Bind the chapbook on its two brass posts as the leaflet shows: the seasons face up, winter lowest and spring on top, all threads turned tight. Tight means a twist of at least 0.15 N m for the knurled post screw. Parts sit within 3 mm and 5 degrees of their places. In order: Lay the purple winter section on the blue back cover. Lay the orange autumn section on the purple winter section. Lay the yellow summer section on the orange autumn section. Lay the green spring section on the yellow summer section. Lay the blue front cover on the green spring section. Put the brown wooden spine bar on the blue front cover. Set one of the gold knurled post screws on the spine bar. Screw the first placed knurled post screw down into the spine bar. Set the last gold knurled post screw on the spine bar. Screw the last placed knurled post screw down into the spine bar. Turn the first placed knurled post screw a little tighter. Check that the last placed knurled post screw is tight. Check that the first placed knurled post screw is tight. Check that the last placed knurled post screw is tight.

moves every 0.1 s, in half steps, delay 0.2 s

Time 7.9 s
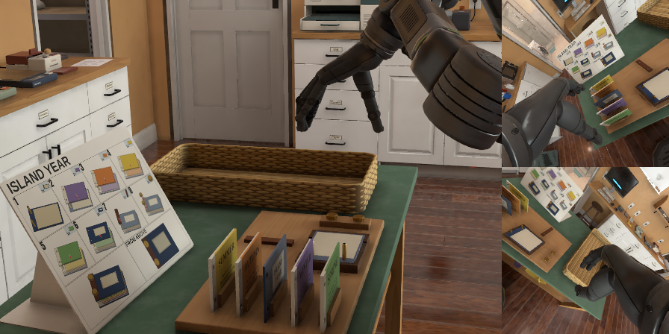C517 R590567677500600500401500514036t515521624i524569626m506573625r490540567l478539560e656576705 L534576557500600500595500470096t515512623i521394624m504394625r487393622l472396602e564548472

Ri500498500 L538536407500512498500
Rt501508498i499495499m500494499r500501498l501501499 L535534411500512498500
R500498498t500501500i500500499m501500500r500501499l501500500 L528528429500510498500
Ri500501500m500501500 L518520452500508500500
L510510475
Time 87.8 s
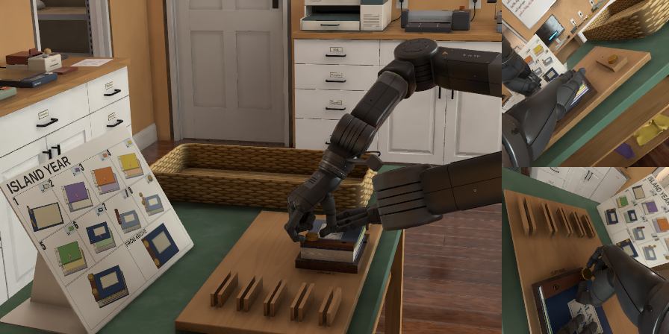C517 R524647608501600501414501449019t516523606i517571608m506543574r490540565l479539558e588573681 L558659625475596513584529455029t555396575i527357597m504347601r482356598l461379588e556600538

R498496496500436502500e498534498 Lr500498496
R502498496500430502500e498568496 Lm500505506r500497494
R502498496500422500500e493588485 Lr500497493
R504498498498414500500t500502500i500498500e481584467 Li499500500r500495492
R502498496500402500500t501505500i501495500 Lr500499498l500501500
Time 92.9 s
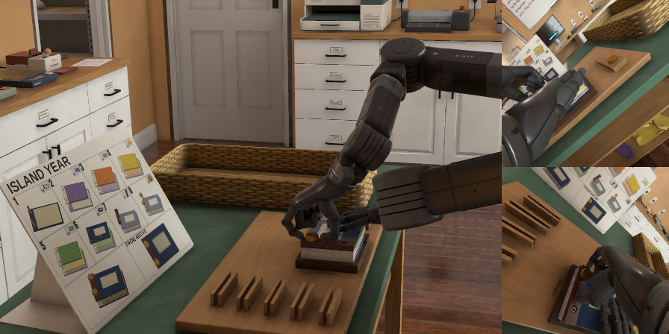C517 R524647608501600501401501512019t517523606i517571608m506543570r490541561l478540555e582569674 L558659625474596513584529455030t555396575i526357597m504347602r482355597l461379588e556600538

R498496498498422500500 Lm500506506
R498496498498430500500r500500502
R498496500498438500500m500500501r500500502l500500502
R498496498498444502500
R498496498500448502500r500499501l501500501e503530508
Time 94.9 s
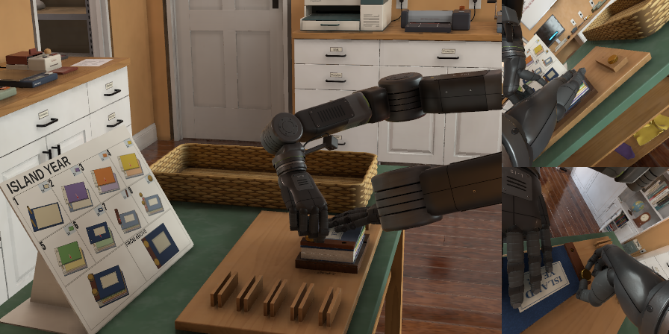C517 R524647608500600500534500406011t517528606i518563608m507543572r490540564l479539558e578588667 L558659625475596513584529455030t555396575i526357597m505347602r482355597l461379588e556600538

R502498500498592500500m500500497r500500497l500500498e541460555
R502498500498586502500m500500497r500500497l500500498
R502498500500578502500
R504500498500572500500m500500497r500501497l500501498
R504500498500568500500e507488507
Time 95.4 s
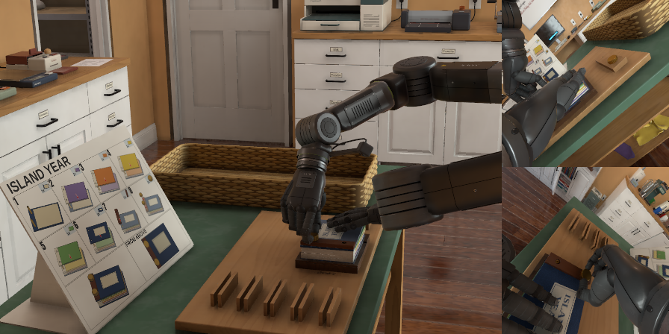C517 R523646608500600500459500409010t517529607i518564608m507543567r490540560l479539554e588581680 L558659625475596513584529455030t555396575i526357597m504347602r482355597l461379588e556600538

R504500498500570500500
R504500498500574500500m500501498r499501499l500501499
R502500498500578500500
R502500498500588500500
R504500498502602500500m500501499r500501499l500501499
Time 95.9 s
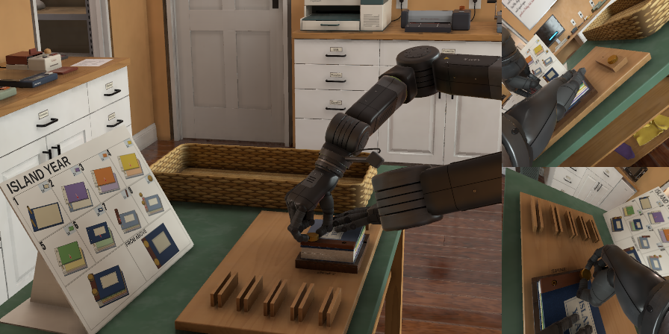C517 R524646608500600500414500449010t517529607i518564608m507544564r490541557l479541552e589578682 L558659625474596513584529455030t555396575i526357597m504347602r482355597l461379588e556600538

R502498498502612500500e451524438
R502498498502614500500
R502498498502614500500e445522414
R504498496502616500500
R504500496502616498500e452504406
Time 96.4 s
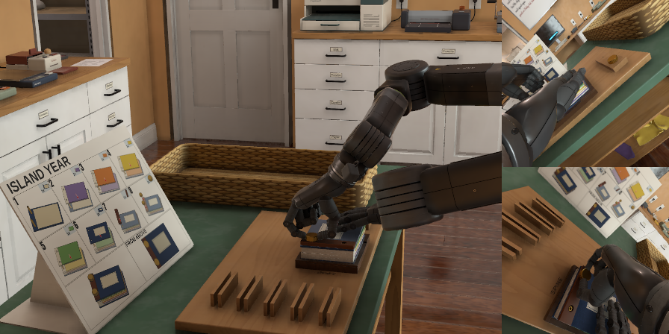C517 R524646609500600499406500533011t517529607i518564608m507545562r490542556l478542551e580584672 L558659625475596513584529455030t555396575i526357597m504347602r482355597l461379588e556600538

R504500496502614498500e454470405
R504498496504596498500e463454417
R504498496504568498500t501511495r500501500e477466442
R502498498502536498500t500505498i501493498 Lm500506507
R502498498500504498500t500499500i500499500r500499500
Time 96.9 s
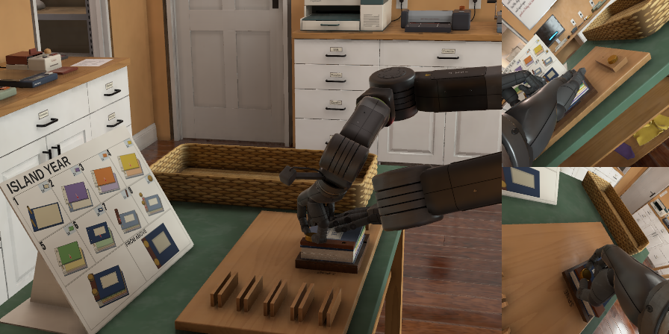C517 R524646608499600500472500596011t517529607i518564608m507545562r490542556l478542551e569582650 L558659625474596513584529455030t555396575i526357597m504347602r482355597l461379588e556600538

R502498498500462500500i500501500r500499500e506482522
R502498498500420500500t500498500i500502500 Lm499506506l500501500
R502498500500392500500t500497500i500502499e526464572 Lm499505506
R502498500500382500500t499496500i499503499 Ll499498497
R500498500500384500500i499505499m500499505r500499502l500499501e541470583 Ll499496495
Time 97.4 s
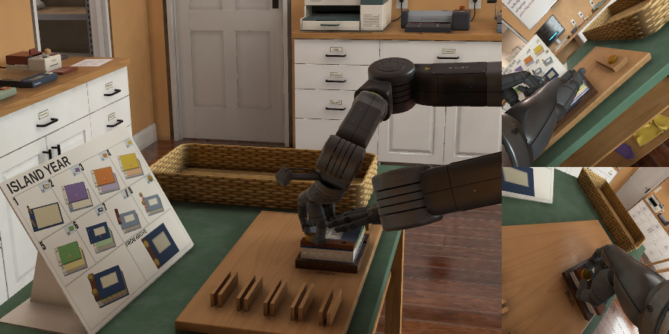C517 R524646608500600500463500593013t517528607i517566609m507545562r490542556l478542551e569577651 L558659625474596514584529455030t555396575i526357597m505347602r482355597l461379588e556600538

R500498498500384500500t500498500m500499506r500499506l501498505 Lm500509509
R500496498500382500500i500502500m500500506r500499505l500498503e555478586 Lm500506506
R500496500498382500500m500500506l501498505 Lm500509509
R500498500498394500500m500500505r500500502l501499504e545480555 Lm500506506
R500498500498414500500m500499504r500500502e526466526 Lm500505505
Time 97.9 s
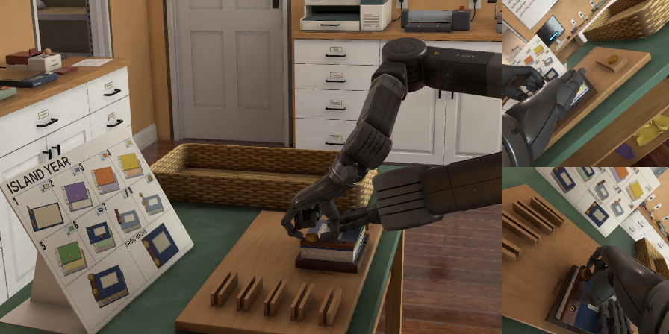C517 R524647608501600501401500516019t517523607i517571608m507544568r490541561l478540554e580571671 L558659625474596514584529455029t555396575i526357597m504347603r482355597l461380588e556600538

R500496496498428500500r500500502
R500496498498434500500m500500501r500500502l500500502e504456496
R498498498498440500500r500500502
R496496500500448502500r500500502e502504504
R498498498500450502500e505548516
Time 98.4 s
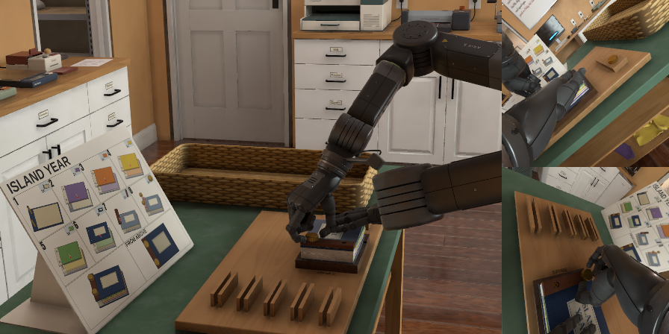C517 R524647608501600500418501443019t517523607i517571608m507543574r490541564l479539559e586563678 L558659625475596513584529455030t555396575i526357597m504346602r482355597l461380588e557600538

R502498500500448500500e510576523
R502496498500440500500e505588514
R502498498500426500500e496600496
R502498498500416500500t500502500i500498500e484590475
R502500498500402500500t500505500i500495500
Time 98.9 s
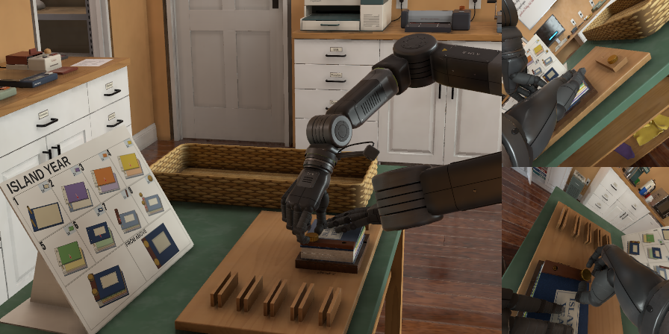C517 R524646608500600500451500413019t517523607i517571608m507544574r490541565l479539560e587573680 L558659625475596513584529455030t555396575i526357597m504346601r482355597l461380588e556600538

R502500496500392500500
R502498496498406500500i501495500
R502496496500436500500i501495500
R502496498502466502500t500497500i501495500 Lm499506506
Rt500499499i500499499
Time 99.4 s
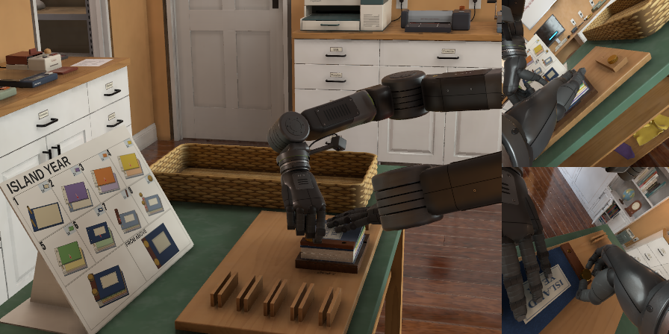C517 R524647608500600499530499405013t517527607i517566608m507544574r490541565l479539560e578588668 L558659625475596513584529455030t555396575i526357597m505346602r482355597l461380588e556600538

Rt500506497i500495497m500500498r500500498l500500498
Rt501511496i502491495m500500497r500500497l501500497
Rt501511496i502489494m500500497 Lm499506507
Rt501508497i502489495m500500497r500500497l501501497
R502498498500502500500t500505498i501493497m500500497r500500497
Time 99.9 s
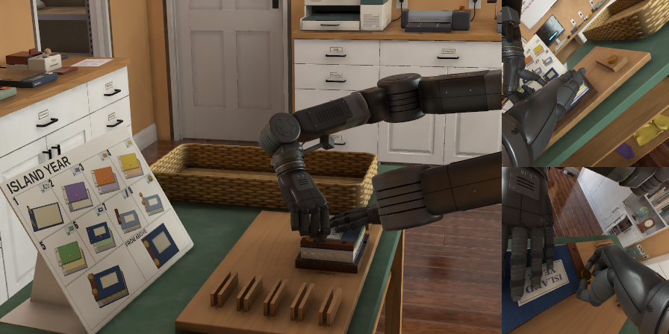C517 R524646608500600500544500410011t517528606i518564608m507544572r490541564l479539558e576588664 L558659625475596513584529455030t555396575i526357597m504347602r482355597l461379588e556600538

R502498498500510500500m500500497l500500498
R502500498500526500500t500504498m500500497r500500497l500500498e512496523
R502500498500548500500m500500497l500500498 Lm500506506
R502500500500578500500m500500497r500501497l500501498
R502500500500598500500t500506497i501491496m500500497l500501498e550482570
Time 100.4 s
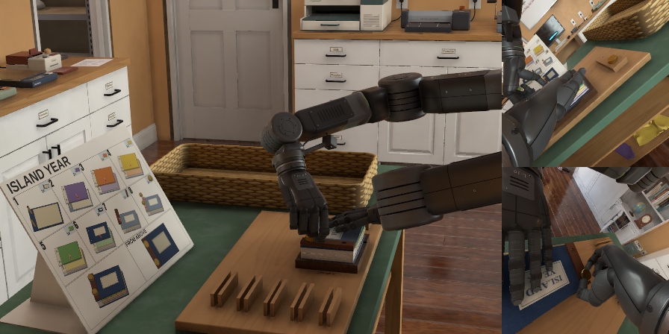C517 R524646608500600500536500407010t517529606i518564608m507544567r490541560l479540555e577588666 L558659625474596513584529455030t555396575i526357597m504346602r482355597l460379588e556600538

R502500500500598500500t501507497i502490495e545466560
R502500500500588500500t501509497i502488495m500501498r499501499l500501499e532452544
R502500500500580500500t501510496i502487494l500501499
R502500500500572500500t501511495i502486493r499501499
R502500500500566500500r500501499e502452502
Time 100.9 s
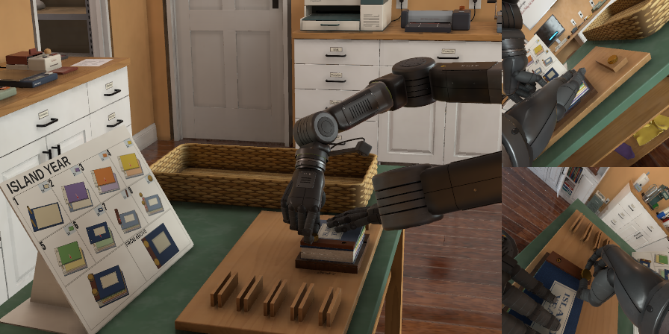C517 R523646608500600500464500407010t517529606i518564608m507544563r490542557l478541552e587581680 L558659625474596513584529455030t555396575i526357597m504347602r482355597l460379588e556600538

R502500500500564500500 Lm500506507
R504500498502566500500
R504500498502570500500
R502500498500574502500
R502500500500586502500e478526476 Lm500506506
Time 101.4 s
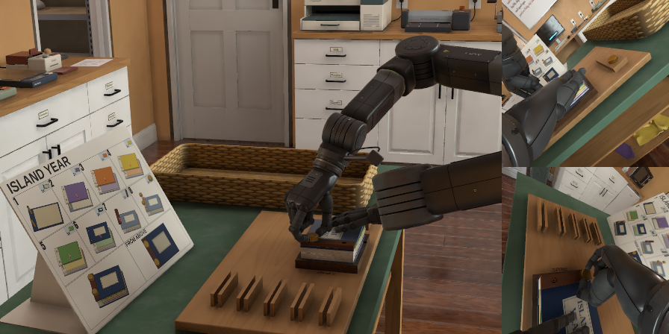C517 R524646608501600500418501442011t517529606i518564608m507545563r490543556l478542551e588572681 L558659625475596513584529455030t555396575i526357597m505346602r482355597l460379588e556600538

R502500500502602500500
R502500498502614500500e449520436
R502500498502618500500
R502500498502616500500e444522410
R502500498502616498500
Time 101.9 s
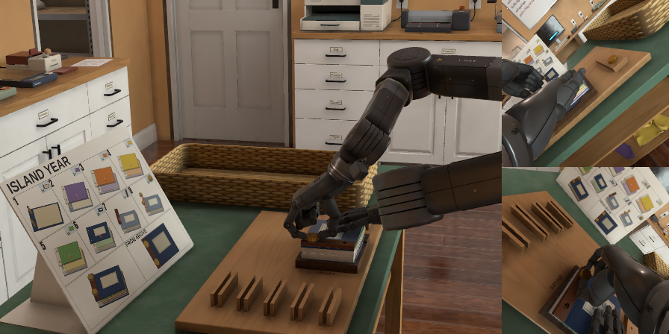C517 R524646608500600499402500518011t518529606i518564608m507545563r490543556l478542551e581577674 L558659625474596513584529455030t555396575i526357597m505347602r482355597l460379588e556600538

R502500498502614498500e459520411
R502500498502612498500e463492411
R502500498502592498500e469482422
R502498498502564498500t500509496i502488495
R502498498502528498500t500504498i501495498 Lm499506506
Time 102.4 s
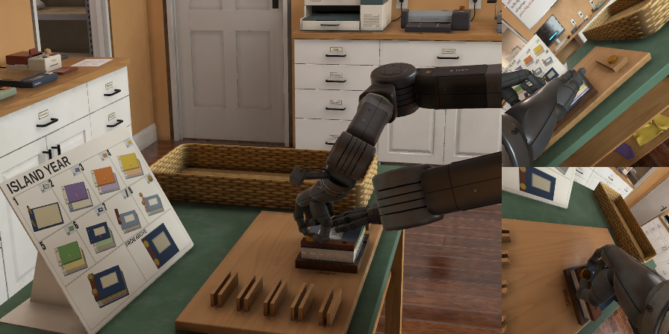C517 R524646608500600499461501592011t517529606i518564608m507545563r490543556l478542551e570581653 L558659625475596513584529455030t555396575i526357597m505347602r482355597l460379588e556600538

R502500498502498500500t500499500i500501500
R502498498500454500500e506464524
R500498500500414500500t500497500i500502500e514448547
R502498500500388498500t500497500i500502499
R504498500500384500500t499495500i499505499m500500501
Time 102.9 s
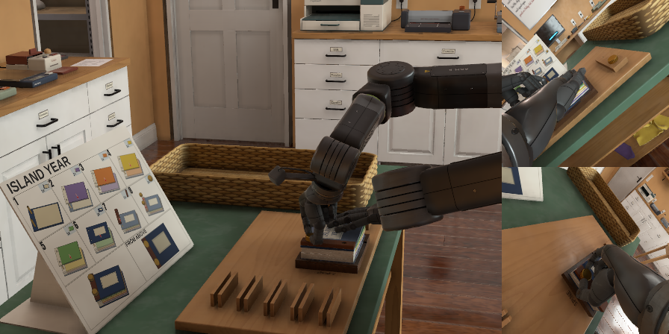C517 R524647608500600500468500595012t517528606i517566608m507545563r490543556l478542551e569575651 L558659625475596513584529455030t555396575i526357597m504347602r482355597l460379588e556600538

R502496500500382500500m500499505r500499502l500500503
R500496500500382500500t500498500m500498507r500498506l500499504
R500498500500382500500m500498508r500499505l501498506e555484584
R500498498498382500500m500500506r500497504l500499503 Lm500506507
R500496498498396502500m500501504r500498503l500500502e540476547
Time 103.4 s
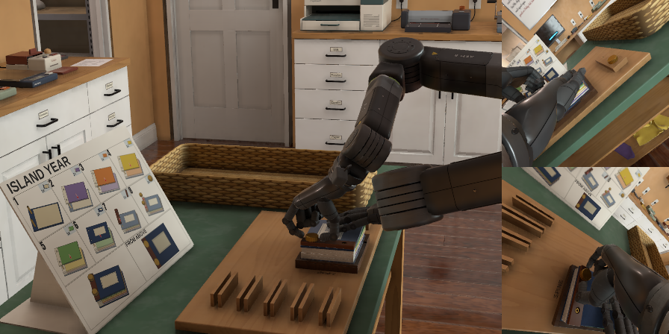C517 R524647608501600501405501533019t517523606i517570607m507544567r490542558l478541553e577571668 L558659625474596513584529455029t555396575i526357597m504347602r482355597l460379588e556600538

R498496498498416502500r500499503l500500502 Lm500506507
R500496498498426500500r500500502
R498496498498434500500m500500501r500500502
R496494500498442502500r500501502 Lm500505506
R498496500500446502500l501499501e500518504
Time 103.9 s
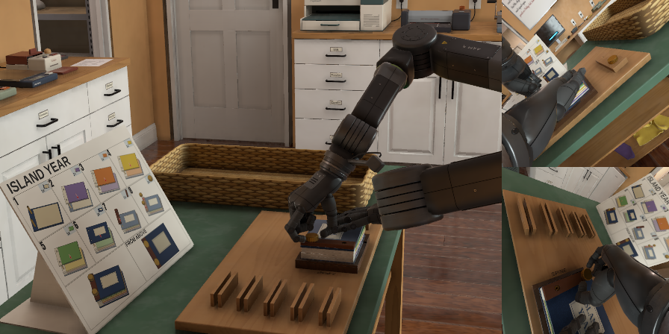C517 R524647608501600501413501450019t517523606i517571607m507544573r490539564l478540558e586564678 L558659625474596513584529455030t555396575i526357597m504347602r482355597l460379588e556600538

R500498498500448500500e507554517 Lm500504505
R502500498500446500500e507580517 Lm500505505
R502498498500434500500e502596506 Lm500506506
R502498498500422500500e493600489 Lm500505505
R502500498500410500500t500504500i500496500
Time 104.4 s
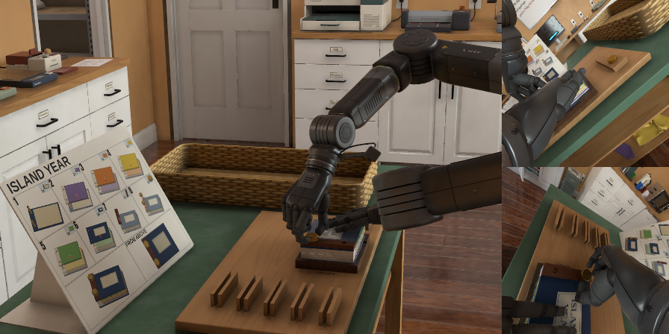C517 R524647608500600500450500413019t517523606i517571607m507544574r490540566l479539559e587576680 L558659625474596513584529455030t555396575i526357597m504346602r482355597l460379588e556600538

R502500498500396500500t500505500 Lm501506506
R500496496500396502500i500495500
R502496496500418500500i500495500
R502496498500448500500t500502500i500495500
Rt500497500i500499500
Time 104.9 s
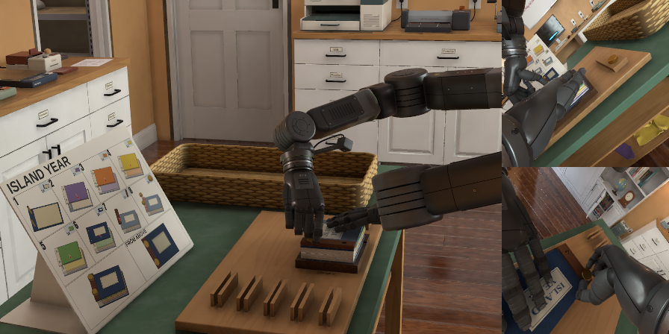C517 R524647608500600499521500402013t517527606i517567607m507544574r490540566l479539559e580587670 L558659625474596513584529455030t555396575i526357597m505347602r482355597l460379588e556600538

R502498500502500500500t500503498i501496498m500500499r500500499l500500499
R500500500502524500500t500508496i501492495m500500497r500500497l500500497 Lm499506506
R500500500502546500500t501511495i502489494e523494538
R500498500502576502500t501509497i502490495m500500497r500500497
R500498500502596502500t501510496i502488495m500500497r500500497l501501498
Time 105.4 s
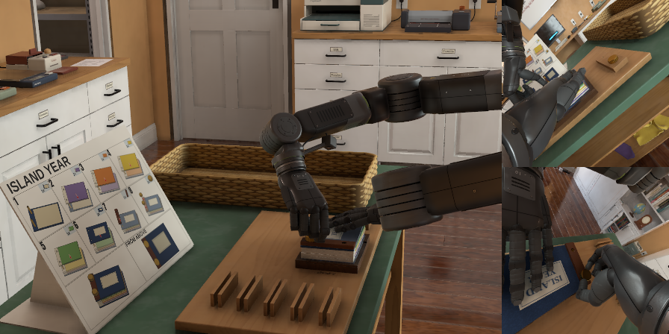C517 R524647608500600499537499407011t517528606i518564607m507544573r490540565l479539558e577588666 L558659625475596513584529455030t555396575i526357597m505347602r482355597l460379588e556600538

R502498500500598500500t501511496i502487495m500500497l501501498e545468562
R502498500498590500500m500500497r500500497l501501498
R500500500500582500500m500500497r500500497l500500498e523448530 Lm500506507
R502500500500574502500m500500497l500500498
R502500500500566502500i503487494m500500497r500501497l500500498e502450504
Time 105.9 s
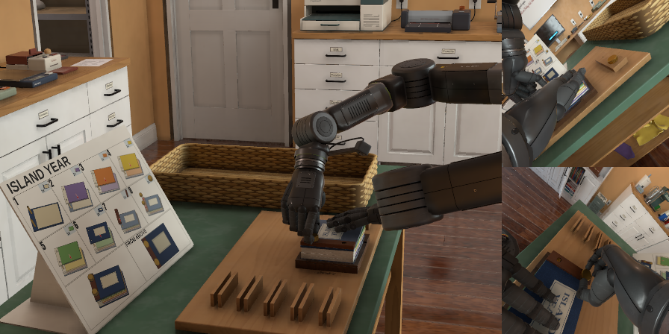C517 R524646608500600500459500409010t517529606i518564608m507544568r490540560l479540554e588580681 L558659625475596513584529455029t555396575i526357597m504347602r482355597l460379588e556600538

R504500500500564500500
R504500498500566498500m500501498l500501499
R504500498500572498500
R504500498500574500500i501487493m500501498r499501499l500501499
R504500498500586500500e478522476
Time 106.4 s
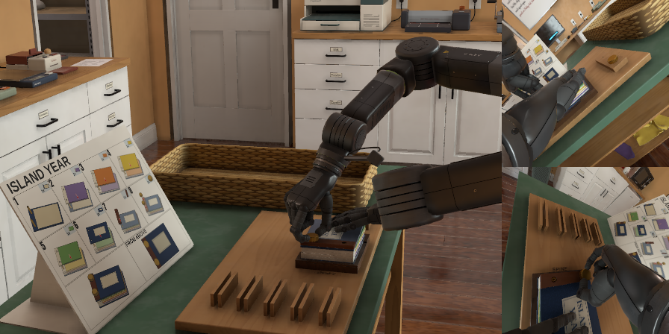C517 R524646608500600500419500441010t517529606i519564608m507544564r490541557l479540552e588573682 L558659625475596513584529455030t555396575i526357597m504346602r482355597l460379588e556600538

R502500498502602500500
R502500498502612500500t502511495r500502499e449522436
R502500498502616500500 Lm500506506
R502500498502616500500e445522412
R502500498502616500500
